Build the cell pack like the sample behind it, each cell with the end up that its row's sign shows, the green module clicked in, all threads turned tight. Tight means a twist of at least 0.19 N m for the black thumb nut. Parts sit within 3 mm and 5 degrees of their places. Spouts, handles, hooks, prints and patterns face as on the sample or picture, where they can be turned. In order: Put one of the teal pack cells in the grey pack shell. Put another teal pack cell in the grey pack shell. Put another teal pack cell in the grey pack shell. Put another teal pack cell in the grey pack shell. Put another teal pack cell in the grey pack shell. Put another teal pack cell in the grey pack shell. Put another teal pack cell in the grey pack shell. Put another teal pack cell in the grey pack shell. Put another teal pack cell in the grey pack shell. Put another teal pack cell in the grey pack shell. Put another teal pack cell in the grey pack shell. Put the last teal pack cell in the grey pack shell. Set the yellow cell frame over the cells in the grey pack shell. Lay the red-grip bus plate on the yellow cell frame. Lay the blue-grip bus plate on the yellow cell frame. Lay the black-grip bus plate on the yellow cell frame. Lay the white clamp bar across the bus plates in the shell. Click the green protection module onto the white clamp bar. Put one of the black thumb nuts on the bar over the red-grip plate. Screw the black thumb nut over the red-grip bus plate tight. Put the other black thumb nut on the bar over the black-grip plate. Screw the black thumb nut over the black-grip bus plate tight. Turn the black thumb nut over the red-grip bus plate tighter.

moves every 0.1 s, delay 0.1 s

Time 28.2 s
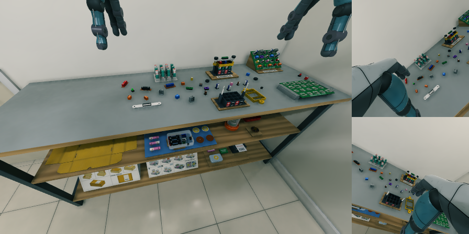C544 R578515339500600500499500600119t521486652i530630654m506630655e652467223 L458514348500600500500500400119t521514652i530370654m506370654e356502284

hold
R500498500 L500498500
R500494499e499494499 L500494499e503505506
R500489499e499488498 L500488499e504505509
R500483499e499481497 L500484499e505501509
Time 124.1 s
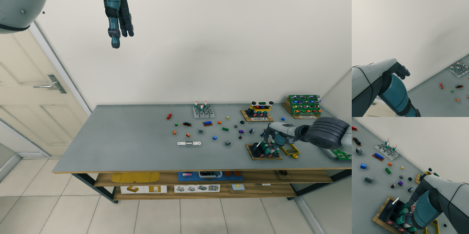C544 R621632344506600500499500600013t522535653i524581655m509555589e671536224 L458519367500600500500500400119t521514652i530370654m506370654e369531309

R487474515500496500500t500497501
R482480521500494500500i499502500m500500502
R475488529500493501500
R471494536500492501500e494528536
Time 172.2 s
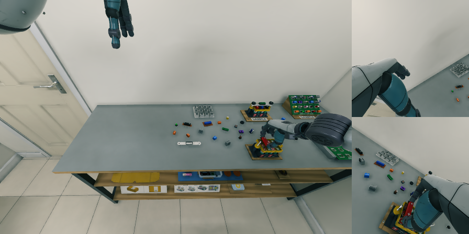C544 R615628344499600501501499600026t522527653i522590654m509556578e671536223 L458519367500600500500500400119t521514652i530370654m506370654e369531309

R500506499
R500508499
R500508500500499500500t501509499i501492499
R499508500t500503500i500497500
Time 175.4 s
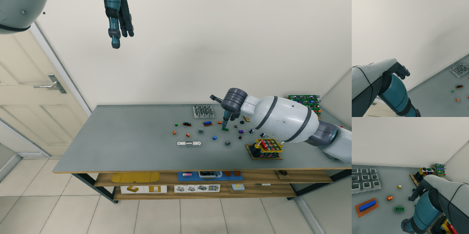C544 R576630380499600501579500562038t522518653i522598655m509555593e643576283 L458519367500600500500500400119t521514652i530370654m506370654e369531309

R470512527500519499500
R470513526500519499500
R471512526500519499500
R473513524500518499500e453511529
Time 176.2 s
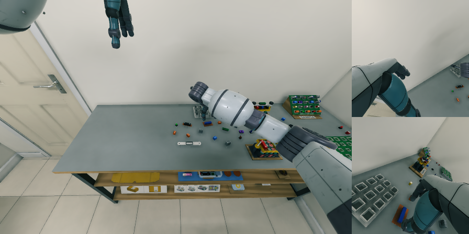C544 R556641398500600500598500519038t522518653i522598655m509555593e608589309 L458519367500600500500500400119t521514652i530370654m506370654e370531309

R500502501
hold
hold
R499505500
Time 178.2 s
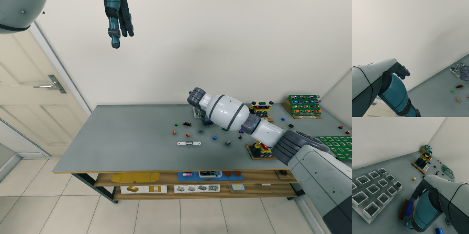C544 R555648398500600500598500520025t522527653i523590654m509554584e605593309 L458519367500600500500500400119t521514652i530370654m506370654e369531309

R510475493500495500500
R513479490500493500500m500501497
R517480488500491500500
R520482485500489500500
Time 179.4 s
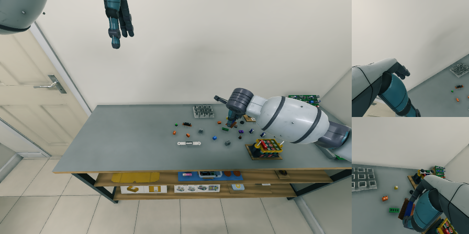C544 R584628376501600501571499570026t522527653i523590654m509555580e647574280 L458519367500600500500500400119t521514652i530370654m506370654e369531309

R534489473500481500500
R535489474500481501500
R534489474500481501500
R535490473500480501500
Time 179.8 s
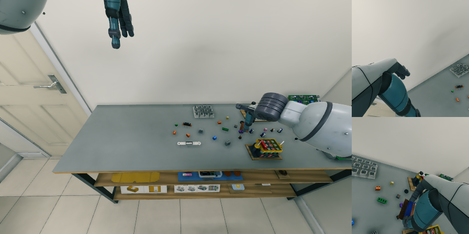C544 R598623365501600501549499587025t522527653i523590654m509555580e661561258 L458519367500600500500500400119t521514652i530370654m506370654e369531309

R535490473500480501500
R535490474500481501500
R533492476500483501500
R529496478500484501500
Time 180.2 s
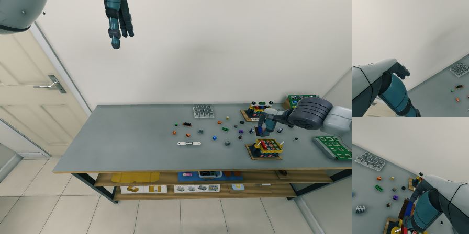C544 R612619354501600501522499597025t522527653i523590654m509555580e669545236 L458519367500600500500500400119t521514652i530370654m506370654e369531309

R525502482500486501500
R522507485500488501500
R517514489500491500500
R512519491500494500500
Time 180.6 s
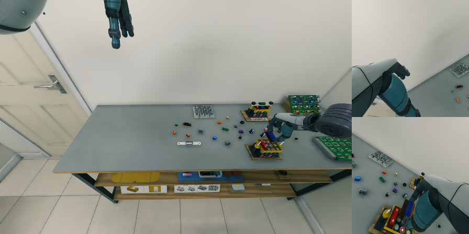C544 R622620346501600501503499600025t522527653i523590654m509555580e671534222 L458519367500600500500500400119t521514652i530370654m506370654e369531309

R506519495500497501500
R503515498
R500509500
hold
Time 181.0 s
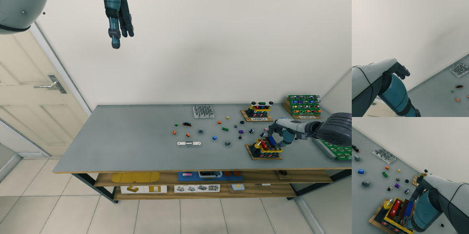C544 R624627344500600502499498600025t522527653i523590654m509555580e671532220 L458519367500600500500500400119t521514652i530370654m506370654e369531309

hold
hold
R500503499499500499500
R499507499
R499509499499501499500
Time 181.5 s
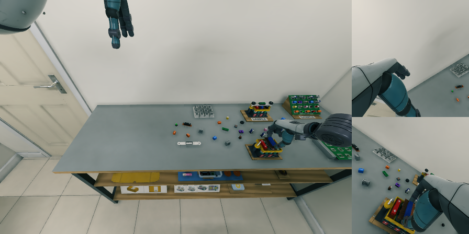C544 R624628344501600501499499600025t522527653i523590654m509555580e671533220 L458519367500600500500500400119t521514652i530370654m506370654e369531309

R500510499499501500500t501508499i500492499m500501499
R500509499t500503500i500497500m500500499
R500507500t500499500i500501500m500499500
R500503500m500499501
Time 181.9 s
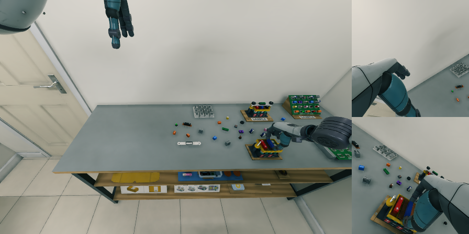C544 R624632343501600500500500600027t522526653i522591655m509556579e671534222 L458519367500600500500500400119t521514652i530370654m506370654e369531309

R500501500t500499500i500501500
Rt500499500i500501500
Rt500497500i500503500
Rt500496500i500504500
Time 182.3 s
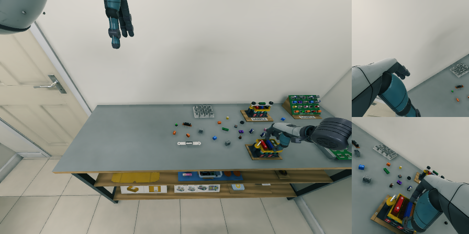C544 R624633343501600500500500600029t521524653i522592654m509555580e671535222 L458519367500600500500500400119t521514652i530370654m506370654e369531309

Ri500503500m500500501
Rt500497500m500499507
R500499500i499500500m500499508
R500494500i499500500m500499509
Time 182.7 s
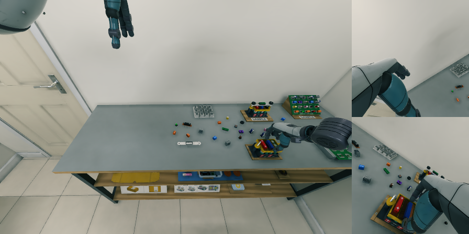C544 R624633343501600500500500600034t521521653i522595654m509554583e671535222 L458519367500600500500500400119t521514652i530370654m506370654e369531309

R500487501i499501500m499501507
R497478502500499500500
R493472504500498500500
R485472508500495500500m500500501
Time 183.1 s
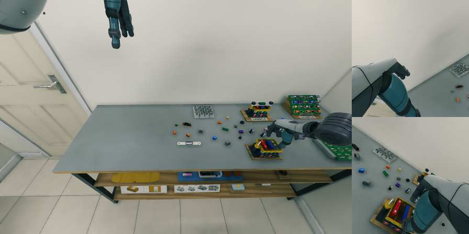C544 R623626344501600500499500600035t521520653i521596654m508554592e671533221 L458519367500600500500500400119t521514652i530370654m506370654e369531309

R477478512500492500500t500498500i500501500
R468488517500488500500i500502500
R462497520500486500500
R456504523500485500500i500501500
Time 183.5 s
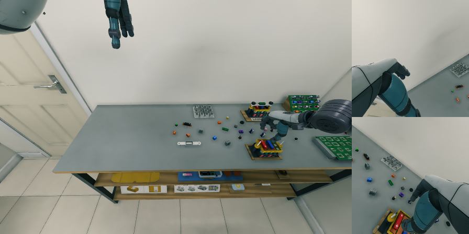C544 R613619350501600500485500599037t521518653i521598654m508554592e671536225 L458519367500600500500500400119t521514652i530370654m506370654e369531309

R453508524500484501500e493531539
R450510525500483501500e490530543
R451511525500483500500e487529545
R450512524500482500500e484529546
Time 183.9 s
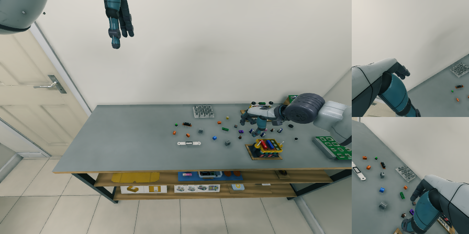C544 R593622360500600500463500593038t521518653i521598654m508554592e668549241 L458519367500600500500500400119t521514652i530370654m506370654e369531309

R450512525500483500500
R451510525501483500500
R451510525501483501500
R451511524500483501500
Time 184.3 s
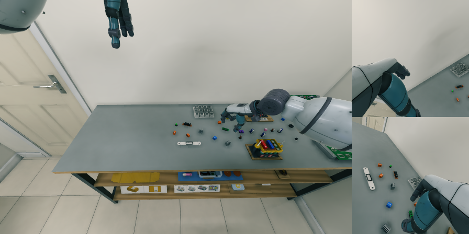C544 R572626370501600500441500581038t521518653i521598654m508554592e661561260 L458519367500600500500500400119t521514652i530370654m506370654e369531309

R450511524500483500500
R450510525501483500500e468519545
R450511525500483500500e466516544
R451511525500483500500e462516543
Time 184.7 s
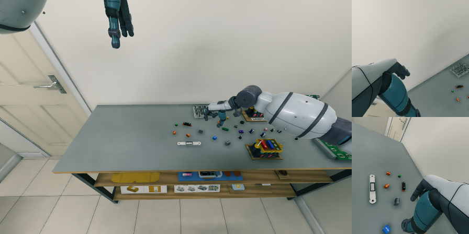C544 R552631381500600500423500563038t521518653i521598654m508554592e649570278 L458519367500600500500500400119t521514652i530370654m506370654e369531309

R451511525501483500500e460516541
R451511525501483500500e458514539
R453512524500484500500
R459511521500486500500
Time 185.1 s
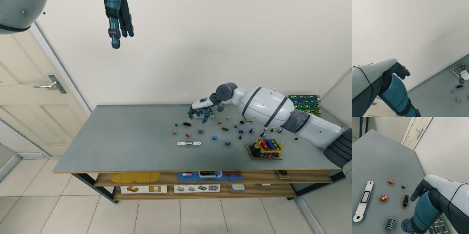C544 R531636391500600500409500542038t521518653i521598654m508554592e632577296 L458519367500600500500500400119t521514652i530370654m506370654e369531309

R467513516500489500500
R479512510501493500500
R490511505
R498507501501499501500
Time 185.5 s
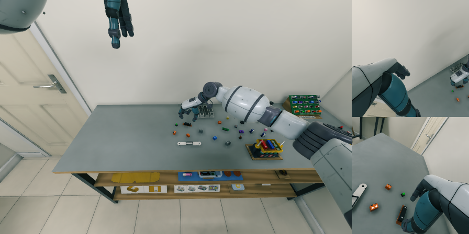C544 R519641397500600500404500529038t521518653i521598654m508554592e617581307 L458519367500600500500500400119t521514652i530370654m506370654e370531309

hold
R500500500
hold
hold
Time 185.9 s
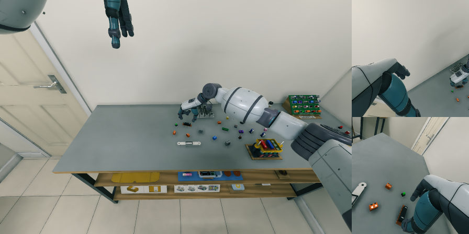C544 R519642398499600500404499529038t521518653i521598654m508554592e616583307 L458519367500600500500500400119t521514652i530370654m506370654e369531309

hold
R501505500500500499500
R502510499
R501516499499499500500
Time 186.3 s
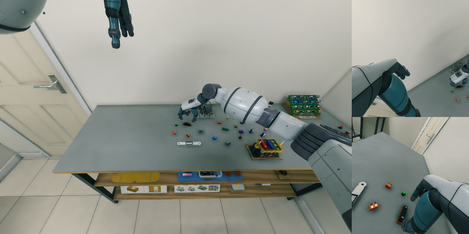C544 R519644398500600500404500529038t521518653i521598654m508554592e616583307 L458519367500600500500500400119t521514652i530370654m506370654e369531309

R501517500t500502500i500498500
R501516500t500506500i500495500e498503500
R501512500t500509500i501492500
R500506500t500510500i501490500
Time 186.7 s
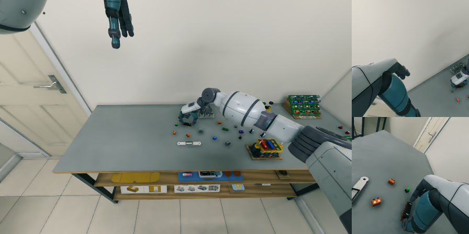C544 R520650397500600499404500528033t521521653i521595654m508554592e615585307 L458519367500600500500500400119t521514652i530370654m506370654e369531309

R500503499t500503500i500497500
Rt500506499i500494499m500500497
Rt501510498i501490498m500500496
hold
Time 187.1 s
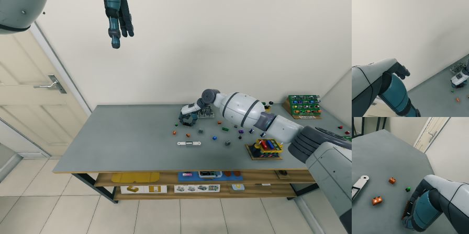C544 R520651397500600500404500528026t521526653i522591654m508554591e615585307 L458519367500600500500500400119t521514652i530370654m506370654e369531309

Rt501511498i502488498m500500496
R500499500m500500496
R500494500m500500496
R500487501m500500496
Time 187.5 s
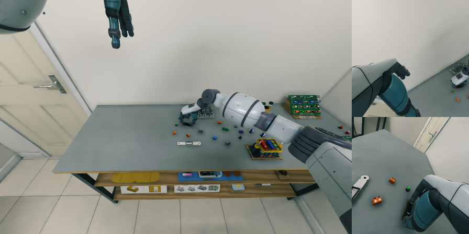C544 R520651397500600500404500528025t521527653i522590654m508554586e615585307 L458519367500600500500500400119t521514652i530370654m506370654e369531309

R500479501
R500474500m500500496
R500472500
R501472500m500501497
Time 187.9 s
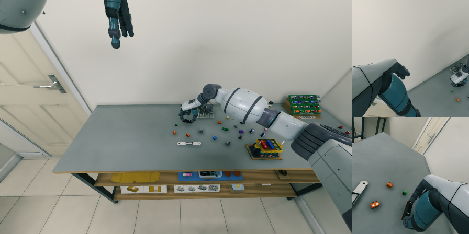C544 R520642397500600500404500528025t521527653i522590654m508554582e616583307 L458519367500600500500500400119t521514652i530370654m506370654e369531309

R503472499500501500500
R506473497500502500500e510486499
R510476495500503500500e514486496
R516478493500505500500
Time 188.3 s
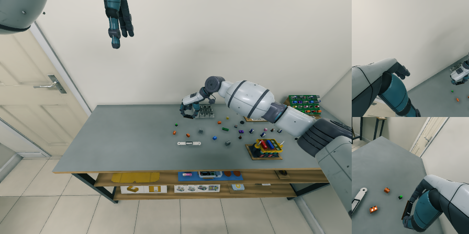C544 R521631397500600500404500530025t521527653i522590654m508555579e619578307 L458519367500600500500500400119t521514652i530370654m506370654e369531309

R520483490499506500500
R525486489499508500500
R533489485500511501500
R542492481500513501500
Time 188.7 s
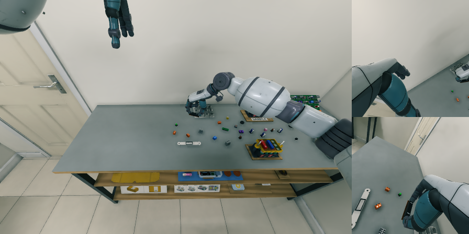C544 R530624392500600500408500539025t521527653i522590654m508555579e628573302 L458519367500600500500500400119t521514652i530370654m506370654e369531309

R549495478500515500500e541487461
R551497476500516500500e541485457
R552498475500517500500e539485454
R552499475499517501500e536485453
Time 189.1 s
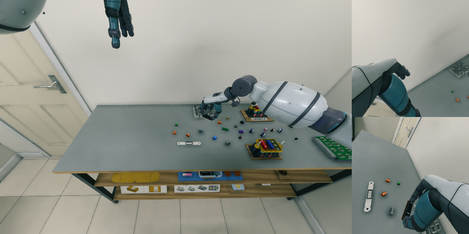C544 R550622383500600501419499559025t521527653i522590654m508555579e644569286 L458519367500600500500500400119t521514652i530370654m506370654e369531309

R552498477499517501500e532482454
R552499476499517500500
R552498476500517500500
R552499476500517500500
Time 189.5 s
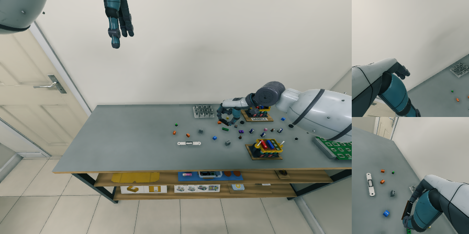C544 R572621373499600500436499577025t521527653i522590654m508555579e658562266 L458519367500600500500500400119t521514652i530370654m506370654e369531309

R552498476500517500500
R552498476499517500500
R552499476499516500500
R552498477500516500500
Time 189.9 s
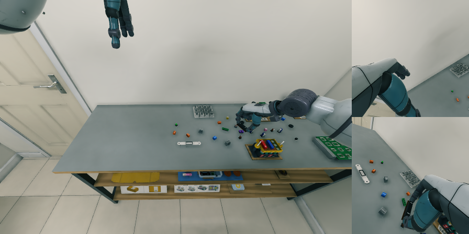C544 R594620362499600500457499590025t521527653i522590654m508555579e667552246 L458519367500600500500500400119t521514652i530370654m506370654e369531309

R552498476500517499500
R552499476499517499500
R548499477499516500500
R544500479500514500500
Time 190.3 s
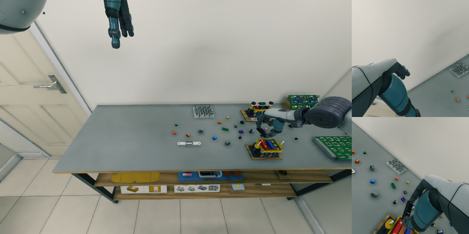C544 R615620352499600500480500598025t521527653i522590654m508555579e671540229 L458519367500600500500500400119t521514652i530370654m506370654e369531309

R536502484500511500500t502511498i501489498m500501499
R528506488500509500500
R521512491500507499500
R516516493500505499500
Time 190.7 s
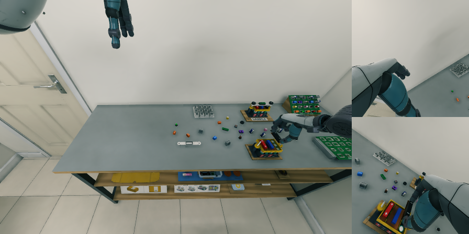C544 R629621346499600501495499600026t522527653i522590654m508556579e671531219 L458519367500600500500500400119t521514652i530370654m506370654e369531309

R510517495499503500500
R504514498500502500500
R500509500
hold
